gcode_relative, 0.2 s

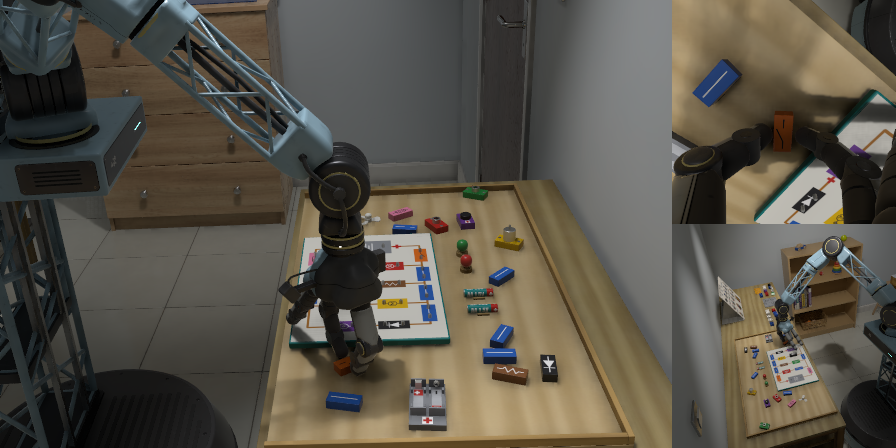R 580 -426 38, 0 0 -100, -49 87 0, 25, tips 0 -25 176, 30 121 160, 0 23 178, -30 122 159. Base. Camera 578 -1379 708, -1 90 -43, 100 -2 -6

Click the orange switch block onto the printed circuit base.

G91 G1 X0.2 Y-0.4 Z-3.5 A0.0 B0.0 C0.0 S15.5
M100 (thumb) 0.0 3.9 0.0
M100 (middle) 0.0 -4.1 0.0
